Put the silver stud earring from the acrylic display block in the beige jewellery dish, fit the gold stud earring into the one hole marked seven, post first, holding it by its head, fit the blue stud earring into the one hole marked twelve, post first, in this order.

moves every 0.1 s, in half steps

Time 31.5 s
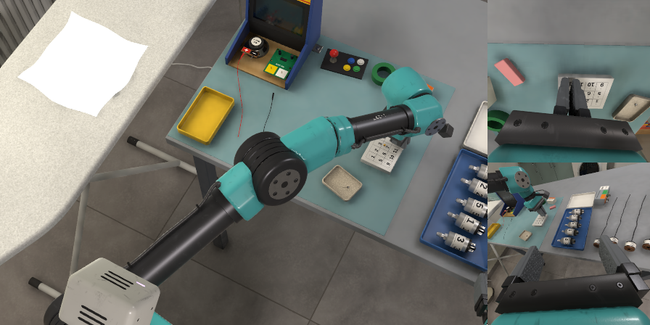C562 R608830356510534593598512485094 L575875459508599493439500421005

hold
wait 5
L500500500500498502500
L500500500501498504500
L500500500503500505500
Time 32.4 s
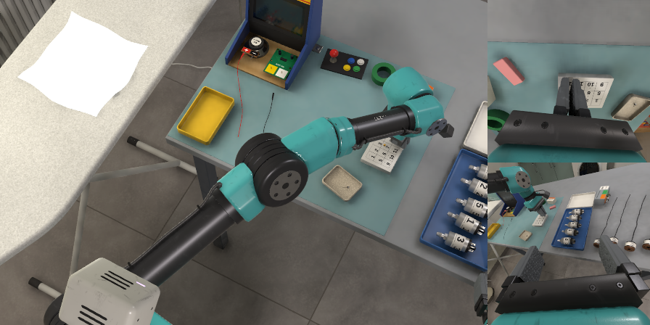C562 R608830356510534593598512485094 L575875459506600494440499420005

hold
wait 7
L500502500
hold
L500504500
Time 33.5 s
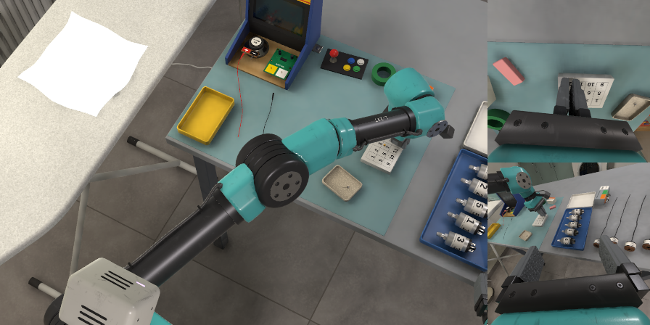C562 R608830356510534593598512485094 L575876459505600495439499420005

hold
L500502500
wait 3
L500500500500500500508
L502500498
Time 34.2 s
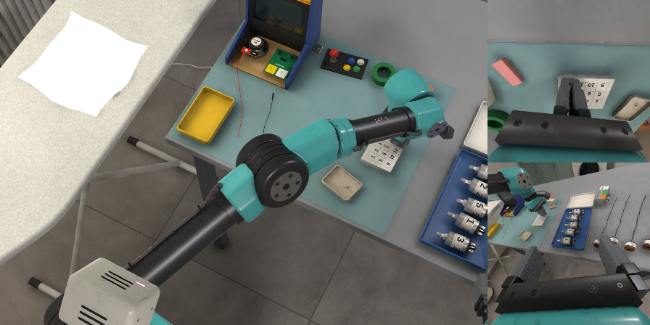C562 R608830356510534593598512485094 L575876459505600495439499420005

L503500496
L503500496
L503500496
L503500496
